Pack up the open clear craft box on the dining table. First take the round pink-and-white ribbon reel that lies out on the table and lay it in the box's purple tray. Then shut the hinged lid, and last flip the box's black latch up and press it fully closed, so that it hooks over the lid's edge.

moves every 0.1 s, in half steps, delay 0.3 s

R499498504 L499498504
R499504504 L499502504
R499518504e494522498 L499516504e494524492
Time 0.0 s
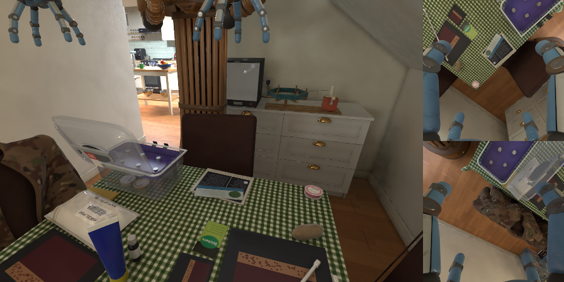C525 R355495463503600493450496414196t500390679i609500679m500609679r391500679e441442520 L514496428496600498407497535195t500610679i610500679m500390679r390500679e591427505

R497534503e494540498 L497534503e494542492
R499546502e494550498 L497546503e494552492
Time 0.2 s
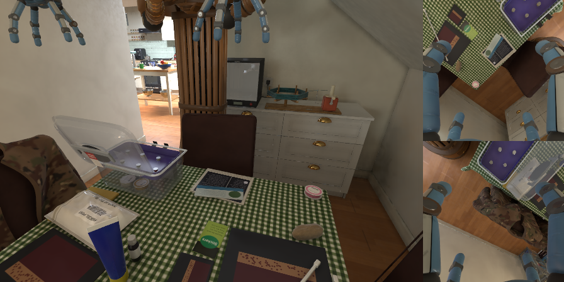C525 R355495463503600493450496414196t500390679i609500679m500609679r391500679e441442520 L514496428496600498407497535195t500610679i610500679m500390679r390500679e591427505

R499550502e495550496 L499550502e494552492
R499548504e495550496 L499546504e495550493
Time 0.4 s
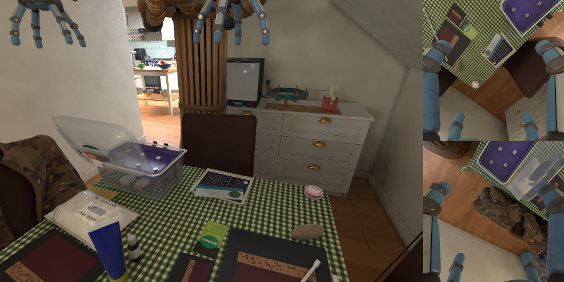C525 R355498463503600493450496414196t500390679i609500679m500609679r391500679e442443520 L515499429496600498407497535195t500610679i610500679m500390679r390500679e591429505

R498540506e494546498 L499538504e495546493
R498532506e494540498 L499530504e492542494
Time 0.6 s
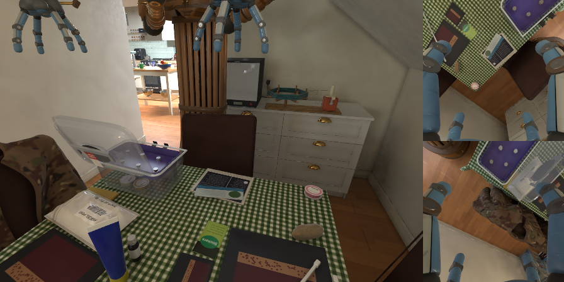C525 R355504462503600493450496414196t500390679i609500679m500609679r391500679e441449520 L514504428496600498407497535195t500610679i610500679m500390679r390500679e591434505

R499518504e491530498 L499518504e492534494
hold
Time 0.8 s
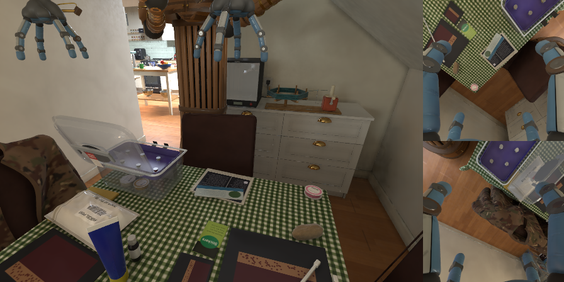C525 R355509462503600493450496414196t500390679i609500679m500609679r391500679e442454520 L514510428496600498407497535195t500610679i610500679m500390679r390500679e591439505

hold
hold
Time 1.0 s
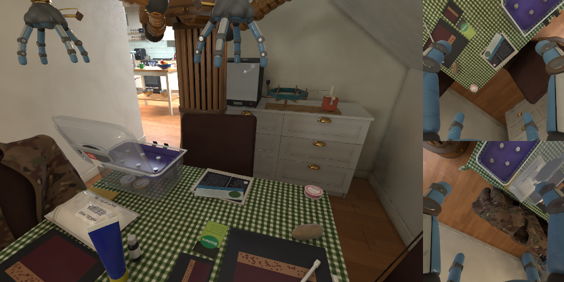C525 R355513463503600493450496414196t500390679i609500679m500609679r391500679e442458520 L515513428496600498407497535195t500610679i610500679m500390679r390500679e591443505

hold
L497498503
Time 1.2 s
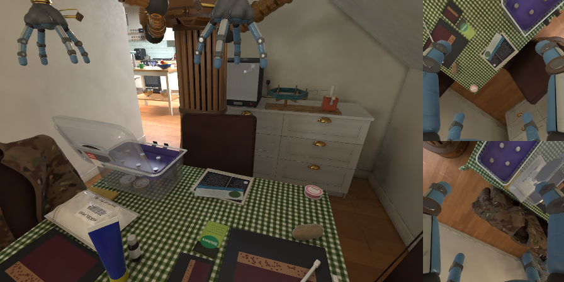C525 R355513463503600493450496414196t500390679i609500679m500609679r391500679e441460520 L515513428496600498407497535195t500610679i610500679m500390679r390500679e591445505

L502502504t500494500i494500500m500506500r506500500
L509508505498500499500t500489500i489500500m500511500r511500500
L523520507497500497500t500489500i488500500m500512500r512500500
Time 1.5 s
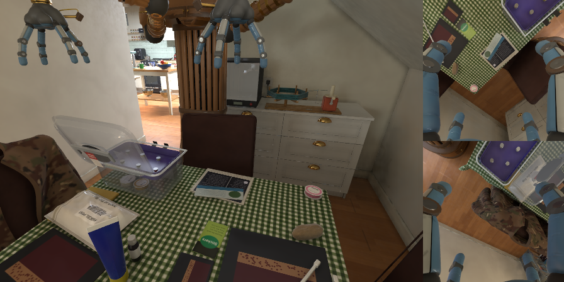C525 R355513463503600493450496414196t500390679i609500679m500609679r391500679e441459520 L515513428496600498407497535195t500610679i610500679m500390679r390500679e591445505

L539534507494500498500t500491500i489500500m500511500r511500500
L553546508494498498500t500494500i489500500m500511500r511500500
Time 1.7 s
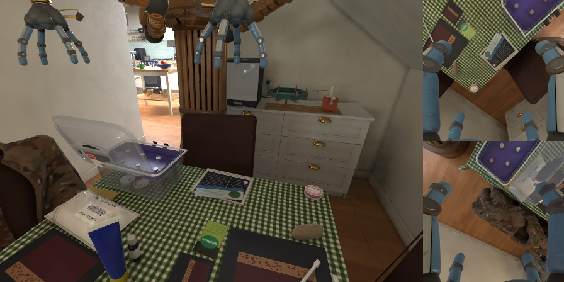C525 R355513463503600493450496414196t500390679i609500679m500609679r391500679e441459520 L515513428496600498407497535195t500608679i608500679m500392679r392500679e591445505

L563556509493498496500t500495500i489500500m500511500r511500500
L568560510491500495500t500494500i489500500m500511500r511500500
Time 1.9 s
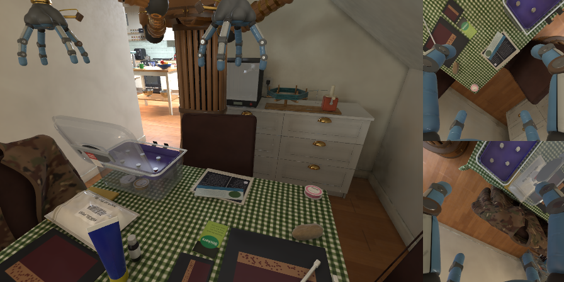C525 R355513463503600493450496414196t500390679i609500679m500609679r391500679e441459520 L517516429497600497406498535179t500599679i599500679m500401679r401500679e593445506

L568560510492500494500t500493500i489500500m500511500r511500500
L565560510494498495500t500492500i489500500m500511500r511500500
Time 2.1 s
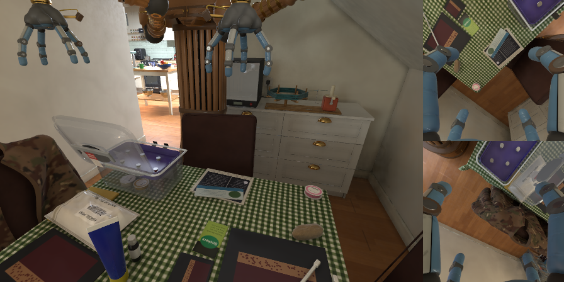C525 R355513463503600493450496414196t500390679i609500679m500609679r391500679e442459520 L523521429498600495406500535168t500595679i593500679m500407679r407500679e597447509

L565560510493498496500t500492500i488500500m500512500r512500500
L568560510491498495500t500491500i488500500m500512500r512500500
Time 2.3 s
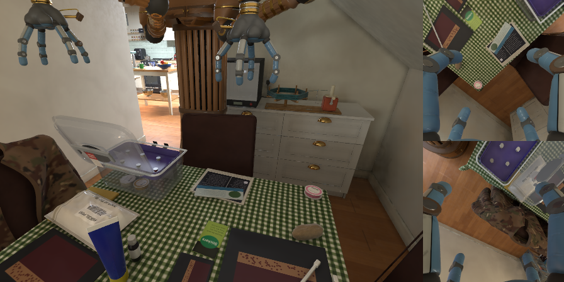C525 R355513463503600493450496414196t500390679i609500679m500609679r391500679e441459520 L531528430499600492406502535158t500591679i586500679m500414679r414500679e602450513

L569560508491500495500t500491500i488500500m500512500r512500500
L569560508491500495500t500491500i488500500m500512500r512500500
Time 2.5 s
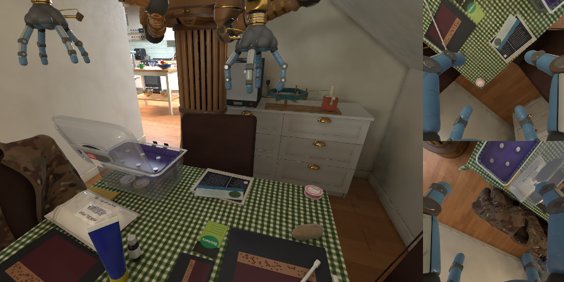C525 R355513463503600493450496414196t500390679i609500679m500609679r391500679e441459520 L538535430501599490406505534146t500586679i579500679m500421679r421500679e606453516

L568560510492498494500t500491500i488500500m500512500r512500500
L568560510492498494500t500490500i489500500m500511500r511500500
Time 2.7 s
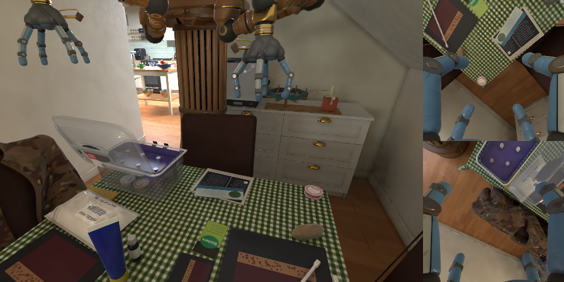C525 R355513463503600493450496414196t500390679i609500679m500609679r391500679e441459520 L546542431503599487406507533133t500581679i572500679m500428679r428500679e611456520

L565560510491500495500t500488500i495500500m500505500r505500500
L565560510491500495500t500488500i496500500m500504500r504500500
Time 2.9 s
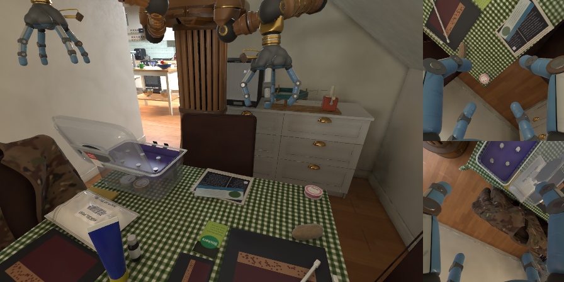C525 R355513463503600493450496414196t500390679i609500679m500609679r391500679e441459520 L554549431505599484406510533121t500575679i565500679m500435679r435500679e614459524

L568560510491498495500t500492500i499500500m500501500r501500500
L567562507493498496500t500493498i486500497m500514497r514500497
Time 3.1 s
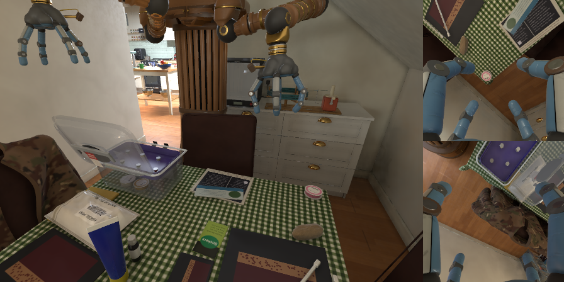C525 R355513463503600493450496414196t500390679i609500679m500609679r391500679e441459520 L561556432507598481406513532108t500569679i558500679m500442679r442500679e617462527

L564564504494500495500t500498500i499500500m500501500r501500500
L560566503495500496500t500494499i493500499m500507499r507500499
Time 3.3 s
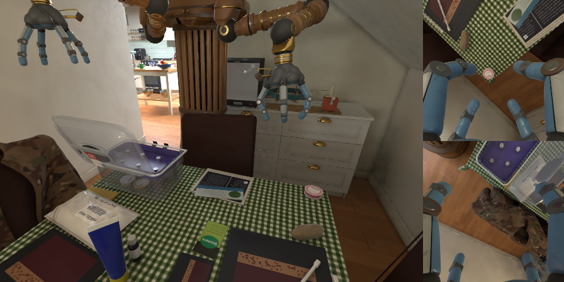C525 R355513463503600493450496414196t500390679i609500679m500609679r391500679e441459520 L569563433509597478406516532097t500561679i556500679m500444679r444500679e620465531

L555568500495498496500t500498501i505500501m500495501r494500501
L554570498
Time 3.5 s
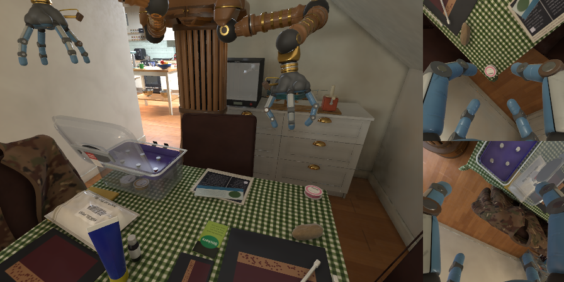C525 R355513463503600493450496414196t500390679i609500679m500609679r391500679e441459520 L576570433510596476406518531090t500557679i553500679m500447679r447500679e623469535

L548570496
L543572492r498500500
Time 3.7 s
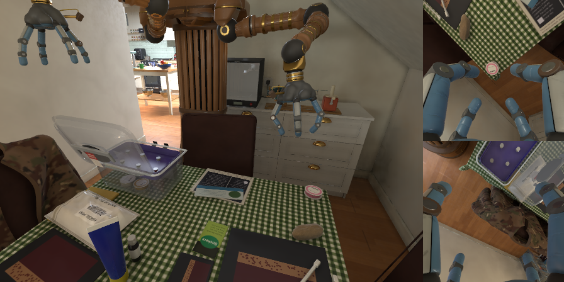C525 R355513463503600493450496414196t500390679i609500679m500609679r391500679e441459520 L583577433512596474407519531085t500555679i550500678m500450678r450500678e625474537

L539574488500500500500
L534576484503500503500i501500500m500499500
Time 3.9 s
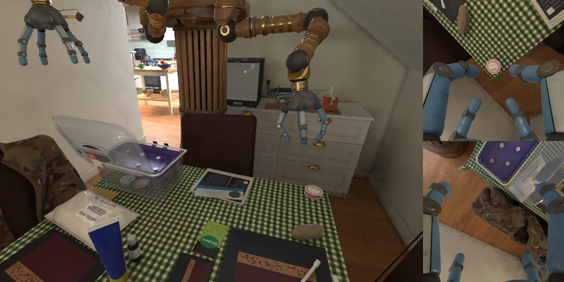C525 R355513463503600493450496414196t500390679i609500679m500609679r391500679e441460520 L590586433513596474407521530085t500553679i551500679m500449679r448500679e625478538

L530576483504498501500e482566475
L524578481506498502500e476566467
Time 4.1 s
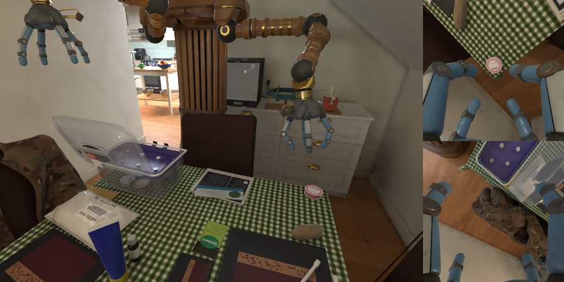C525 R355513463503600493450496414196t500390679i609500679m500609679r391500679e441460520 L595594432513596474407520530087t500554679i553500679m500447679r446500679e626484538

L521578478506500502500e470562459
L517572477506500502500e467560462
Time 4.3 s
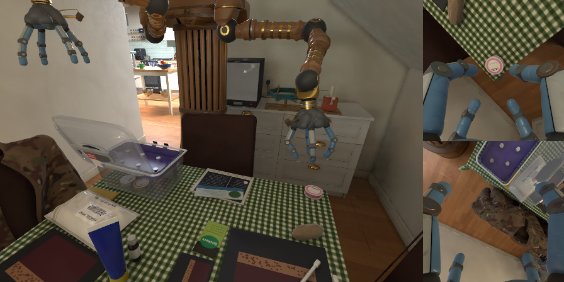C525 R355513463503600493450496414196t500390679i609500679m500609679r391500679e441460520 L599603430512596475406519530087t500554679i553500679m500447679r446500679e625489536

L511566478507500504500
L507552482506500502500
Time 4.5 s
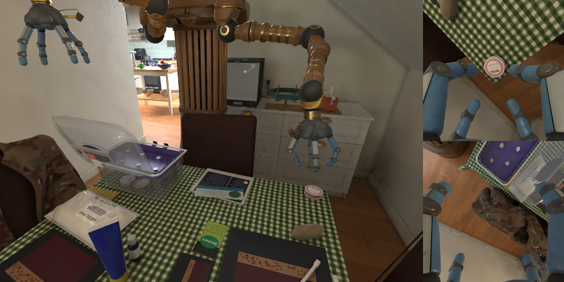C525 R355513463503600493450496414196t500390679i609500679m500609679r391500679e441460520 L602612428511597478406517530087t500554679i553500679m500447679r446500679e622496533

L505532488503500500500
L503514497500500500500
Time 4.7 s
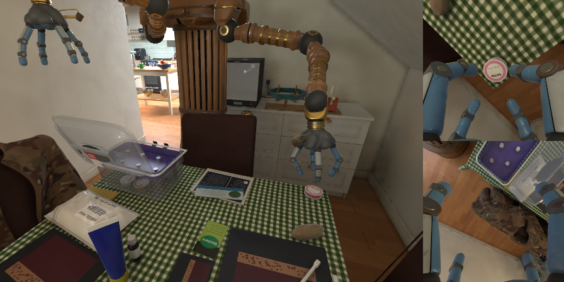C525 R355513463503600493450496414196t500390679i609500679m500609679r391500679e441460520 L604620425509598481406515530087t500554679i554500679m500446679r446500679e619502529

L500502500
hold
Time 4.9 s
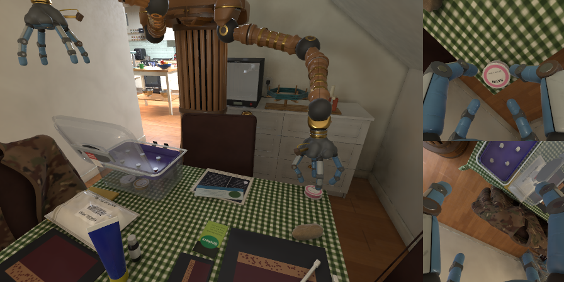C525 R355513463503600493450496414196t500390679i609500679m500609679r391500679e441460520 L605627423508598484406513531087t500554679i554500679m500446679r446500679e616508525

hold
L497498503
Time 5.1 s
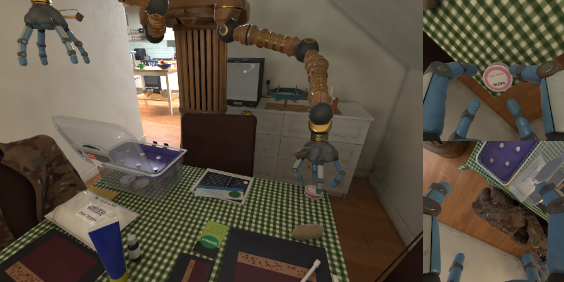C525 R355513462503600493450496414196t500390679i609500679m500609679r391500679e441460520 L605629422508598484406512531087t500554679i554500679m500446679r446500679e615509524

hold
hold
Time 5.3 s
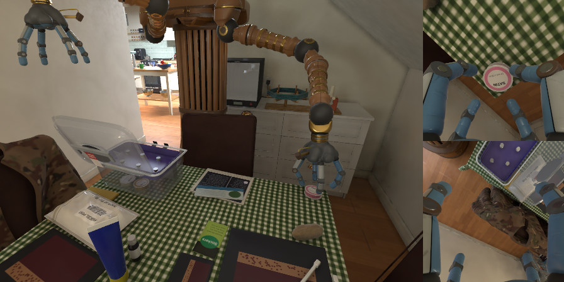C525 R355513463503600493450496414196t500390679i609500679m500609679r391500679e441459520 L606629422508598484406512531087t500554679i554500679m500446679r446500679e615509524

L497494503
L496494505
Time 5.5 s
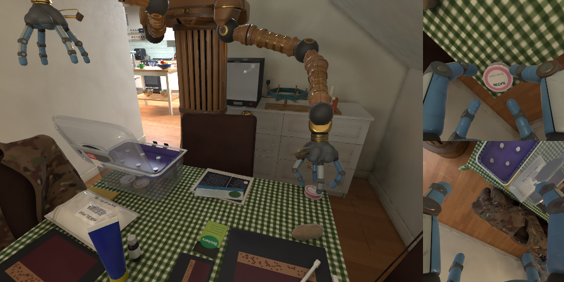C525 R355513463503600493450496414196t500390679i609500679m500609679r391500679e441459520 L605629422508598484406512531087t500554679i554500679m500446679r446500679e615509524

hold
hold
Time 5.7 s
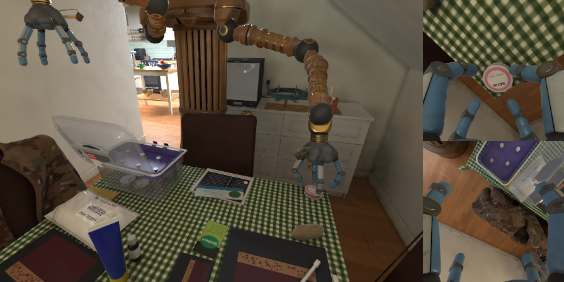C525 R355513463503600493450496414196t500390679i609500679m500609679r391500679e441460520 L605629422508598484406513531087t500554679i554500679m500446679r446500679e615509524

hold
L499500504
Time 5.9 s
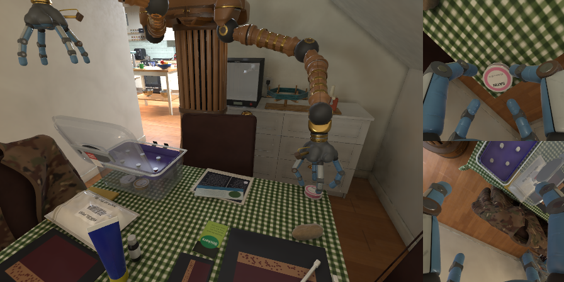C525 R355513463503600493450496414196t500390679i609500679m500609679r391500679e441460520 L605629422508598484406513531087t500554679i554500679m500446679r446500679e615509524

L499504504
L498506506
L498508506
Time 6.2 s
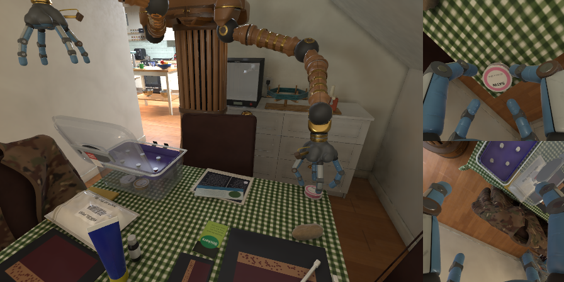C525 R355513463503600493450496414196t500390679i609500679m500609679r391500679e441460520 L605629422508598484406513531087t500554679i554500679m500446679r446500679e615509525

L498508506
L496508505
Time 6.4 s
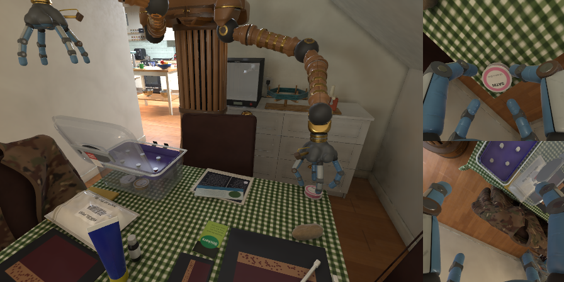C525 R355513463503600493450496414196t500390679i609500679m500609679r391500679e441460520 L605630422508598484406513531087t500554679i554500679m500446679r446500679e615509525

L497508503
L499508504
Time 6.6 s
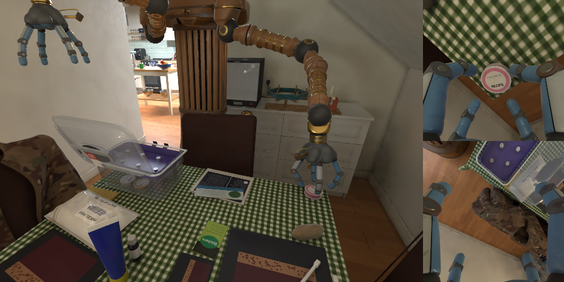C525 R355513463503600493450496414196t500390679i609500679m500609679r391500679e441460520 L605631423508598484406512531087t500554679i554500679m500446679r446500679e615510525

L499506504
L499506502
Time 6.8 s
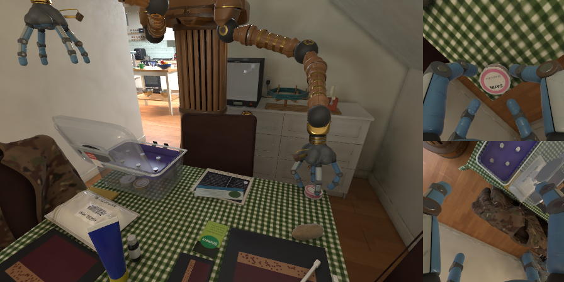C525 R355513463503600493450496414196t500390679i609500679m500609679r391500679e441460520 L605632423508598484406512531087t500554679i554500679m500446679r446500679e614511525

L499508502500500500500
L497508503
